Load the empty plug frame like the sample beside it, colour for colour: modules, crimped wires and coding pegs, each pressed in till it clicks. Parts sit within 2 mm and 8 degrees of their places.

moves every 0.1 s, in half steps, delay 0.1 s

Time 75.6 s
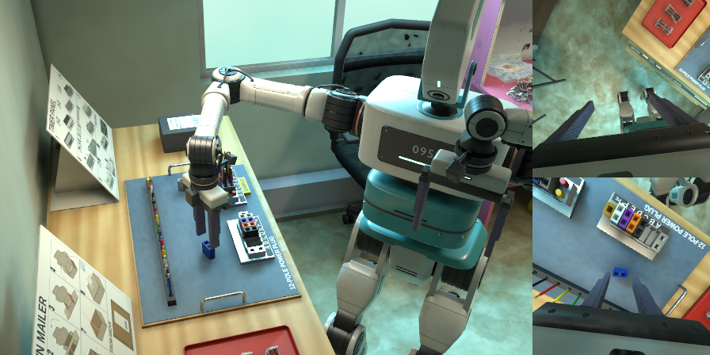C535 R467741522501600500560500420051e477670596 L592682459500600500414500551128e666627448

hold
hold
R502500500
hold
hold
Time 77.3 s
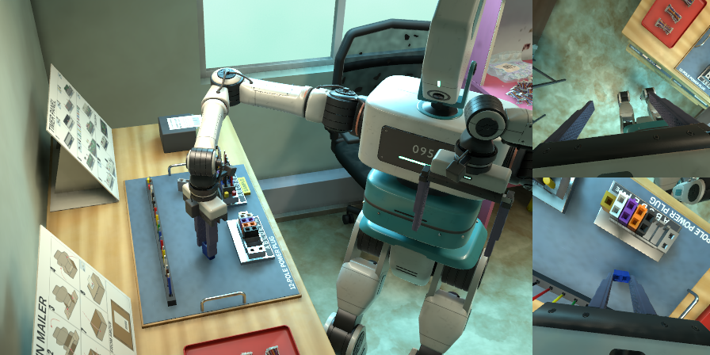C535 R467749522500600501561501421037e477671595 L592682459500600500414500551128e666627448

R516472504500480500500
R537460508500456500500
R559454513500434498500
R567456514500422498500
R565460514500418500500
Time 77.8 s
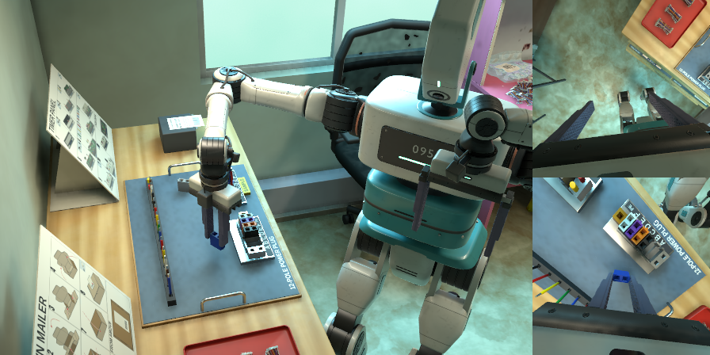C535 R475740524500600500583500444037e478671599 L592682459500600500414500551128e666627448

R565462514502418500500
R567462514502422498500
R561476513502436498500
R551494512500452498500
R530510505500470498500
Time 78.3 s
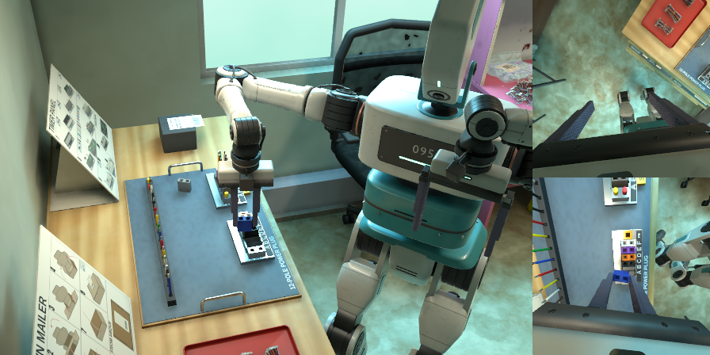C535 R492731528499600500599501513037e479671601 L592682459500600500414500551128e665627448

R510520501500486498500
R502518500
R500510500
R500504500
hold
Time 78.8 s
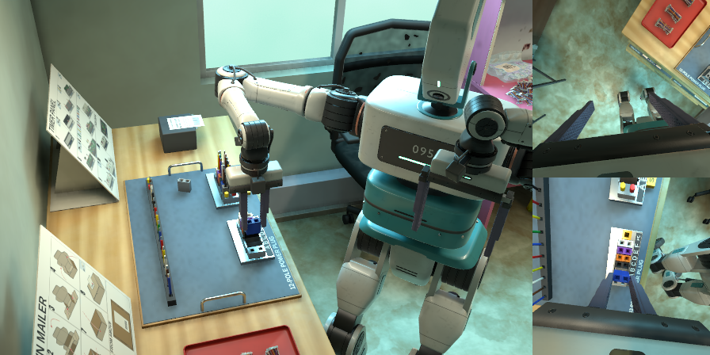C535 R496734528500600500596500527037e479671601 L592682459500600500414500551128e666627448

hold
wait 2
R498510500
R498520502
R500524502
R502524502
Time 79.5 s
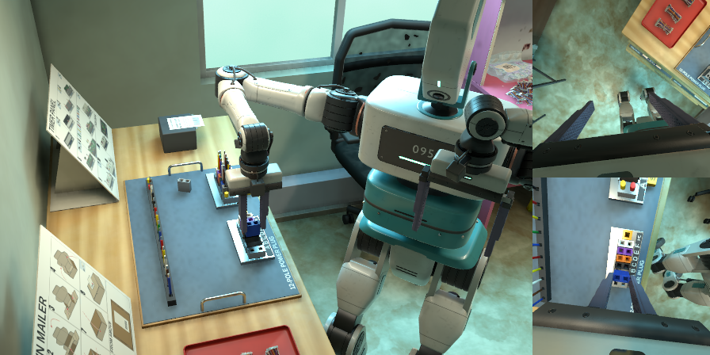C535 R496736529500600500596500527037e479672601 L592682459500600500414500551128e666627448

R500522502
R500520500
R500522500
R500524500
R500524500
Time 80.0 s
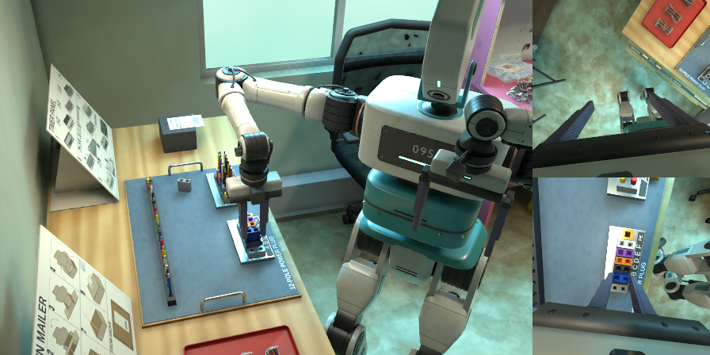C535 R496743529500600501596500527037e479673602 L592681459500600500414500551128e666627448

R500526500
R500528500
hold
R500510500
R500500500
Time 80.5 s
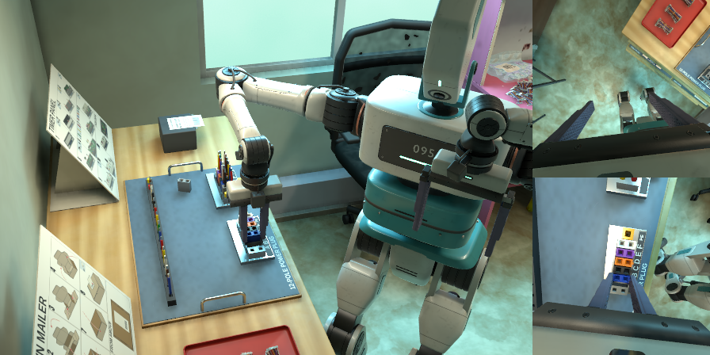C535 R496745529499600501596501527037e479673602 L593682459500600500414500551128e666627448

R500496500
hold
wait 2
R500496500500500500510
R500496500500500500508
hold
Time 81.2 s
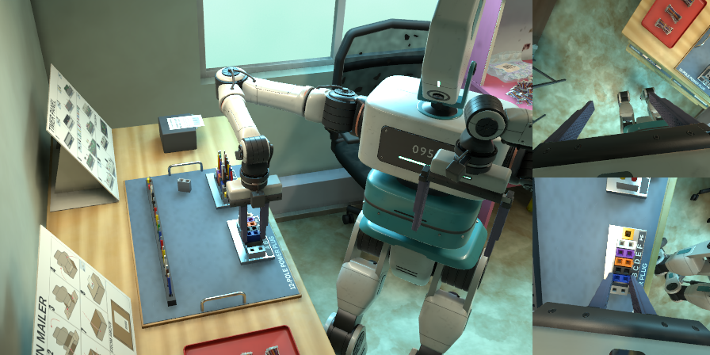C535 R496745529499600500596501527037e479673602 L592681459500600500414500551128e666627448

hold
hold
hold
R500498500
R500484500
R498468504500504500500
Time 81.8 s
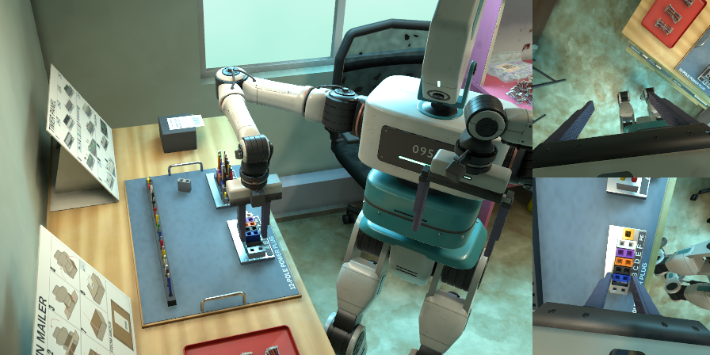C535 R496744529499600500596500527045e479673602 L592682459500600500414500551128e666627448

R483468522500518500500
R467478542500538500506
R453488557500564500500e537528563 Le502500500
R450498563500582500500
R453502559500590500500
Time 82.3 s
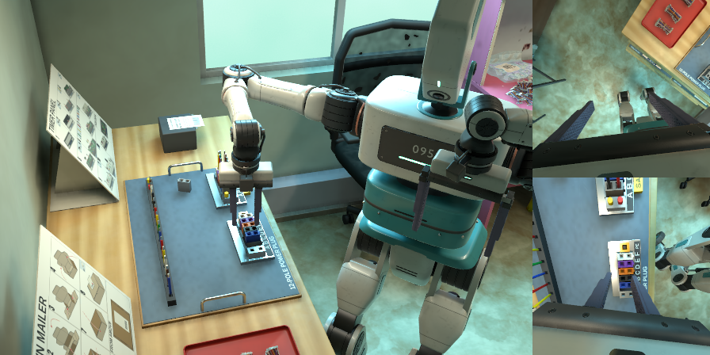C535 R489737537500600500600500498045e485676612 L592682459500600500414500551128e666627448

R457502557502592500500
R460500552502592500500
R460500548502592500500e529520530
R462502546500592500500e527520523
R465502544500592500500e526518521
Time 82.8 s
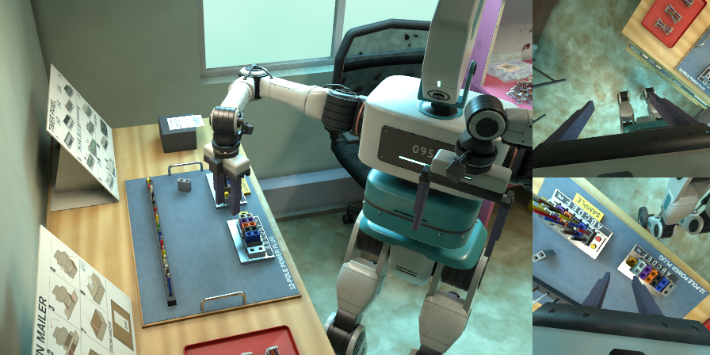C535 R477737552500600500563500422051e495682624 L592681459500600500414500551128e666627448

R465500544502592500500
R465500544502592500500
R464502546502592502500e522490521
R465502544502592502500e520492518
R465500544500592500500
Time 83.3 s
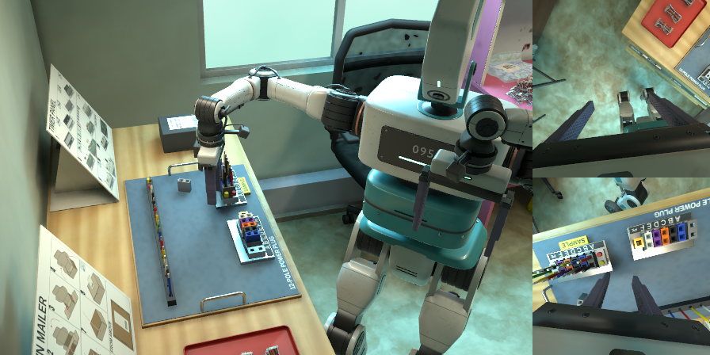C535 R467738564501600500480500402051e501684630 L592682459500600500414500551128e666627448

R462500546500592500500e516488514
R460502550502592500500e513488512
R460500550502592500500e511496509
R456500553500592500500e513502510
R453502559500590500500e511504507
